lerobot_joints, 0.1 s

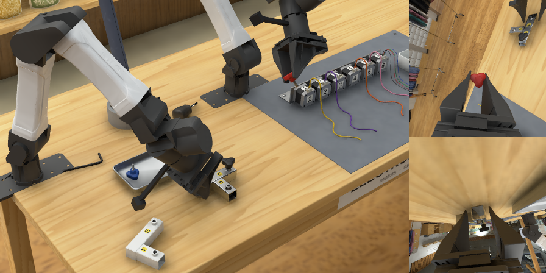R joints 34 13 121 19 56 -49, 332 -31 14, -1 68 -74, -100 -2 -1, 46. L joints -9 -40 136 37 61 94, 326 221 207, 71 -37 -59, -68 -17 -71, 28. Camera 1216 -700 986, -63 49 -60, 60 80 2
{"right_j1.pos": 34.3, "right_j2.pos": 12.9, "right_j3.pos": 121.2, "right_j4.pos": 19.1, "right_j5.pos": 55.6, "right_j6.pos": -48.8, "right_grip.pos": 61, "left_j1.pos": -9.4, "left_j2.pos": -40.2, "left_j3.pos": 135.9, "left_j4.pos": 37.0, "left_j5.pos": 61.0, "left_j6.pos": 93.8, "left_grip.pos": 37}

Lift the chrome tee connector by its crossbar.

{"right_j1.pos": 34.3, "right_j2.pos": 12.8, "right_j3.pos": 121.4, "right_j4.pos": 19.0, "right_j5.pos": 55.3, "right_j6.pos": -48.7, "right_grip.pos": 21, "left_j1.pos": -9.4, "left_j2.pos": -40.2, "left_j3.pos": 135.9, "left_j4.pos": 37.0, "left_j5.pos": 61.0, "left_j6.pos": 93.8, "left_grip.pos": 31}
